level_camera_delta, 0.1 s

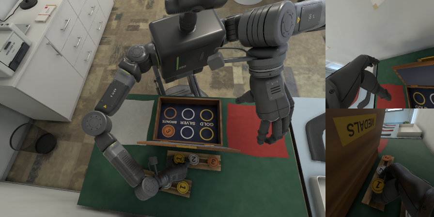R -17 806 127, 7 77 64, 99 0 -11, 36, tips 15 12 124, 15 82 125, 6 43 74, -10 40 66, -22 39 59. L 178 423 162, 0 100 0, -31 0 95, 96, tips 15 12 123, 21 -106 124, 4 -106 125, -13 -107 122, -28 -104 102. Base. Camera 835, -10 89 43, 99 11 0

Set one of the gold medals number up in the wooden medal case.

R499504500500500500500i500500500m500500500r500500500l501500499 L500500500 B500500500
